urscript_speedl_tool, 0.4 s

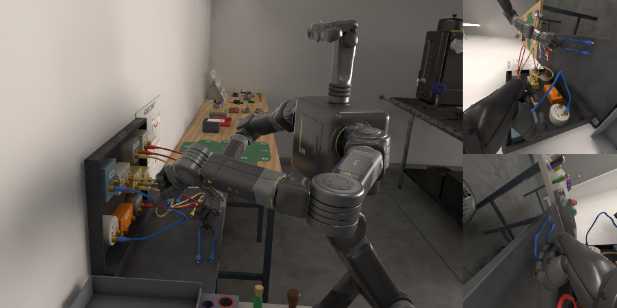R -66 673 1309, -46 88 -7, 15 0 -99, 0, tips 17 39 107, 19 54 108, 6 44 67, -10 40 60, -21 40 54. L -169 436 978, -70 70 15, -21 0 -98, 13, tips 17 -27 106, 17 -67 108, 6 -43 74, -10 -40 66, -22 -39 60. Base. Camera 1513, 1 29 96, 100 -4 0

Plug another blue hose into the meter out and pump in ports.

speedl(in_tool([-0.080, 0.099, -0.123, 0.09, 0.12, 0.34]), a=5) # right
rq_move(254) # right
set_thumb([-0.003, -0.010, 0.008]) # right
set_index([-0.003, 0.010, 0.008]) # right
set_middle([0.000, 0.003, -0.007]) # right
set_ring([0.000, 0.003, -0.006]) # right
set_little([0.000, 0.001, -0.004]) # right
speedl(in_tool([0.000, 0.000, 0.000, 0.00, 0.00, 0.00]), a=5) # left
rq_move(220) # left
set_thumb([0.000, 0.000, 0.000]) # left
set_index([0.000, 0.000, 0.000]) # left
set_middle([0.000, 0.000, 0.000]) # left
set_ring([0.000, 0.000, 0.000]) # left
set_little([0.000, 0.000, 0.000]) # left
set_base([0.000, 0.000, 0.000])
